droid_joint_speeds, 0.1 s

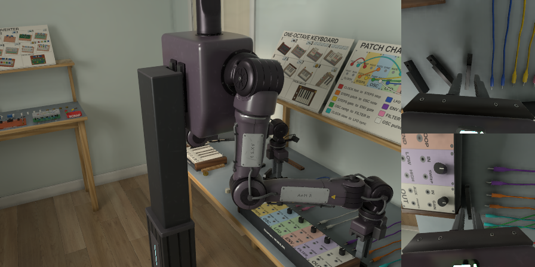R joints -9 -1 24 98 -4 -94 -119, 349 -376 54, -11 -2 -99, 98 14 -11, 16. L joints 0 1 -5 87 -13 -87 8, 450 175 47, 0 0 -100, -17 -98 0, 28. Torso joints 890. Base. Camera -435 -973 804, 39 84 -37, 90 -43 -4

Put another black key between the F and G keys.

[0.02, 0.01, 0.01, -0.06, -0.01, 0.03, -0.01, 0.86, 0.02, 0.00, -0.02, -0.04, 0.01, 0.02, 0.01, 0.74, 0.000, 0.000, 0.000, 0.00]
